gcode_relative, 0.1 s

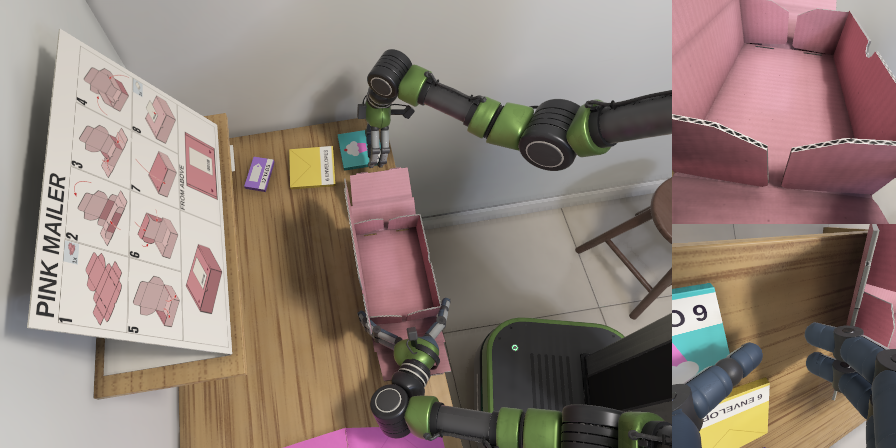R 634 -413 900, 2 52 -85, -29 82 49, 30, tips 0 -24 145, 12 23 147, -12 23 147. L 544 -57 864, 24 -91 -34, -96 -27 2, 126, tips 0 92 134, 12 -92 135, -12 -91 136. Base. Camera 603 267 1966, 9 -42 -90, -99 -10 -5

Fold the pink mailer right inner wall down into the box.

T1 G91 G1 X-1.4 Y2.8 Z-6.3 A0.0 B0.0 C0.0 S30.1
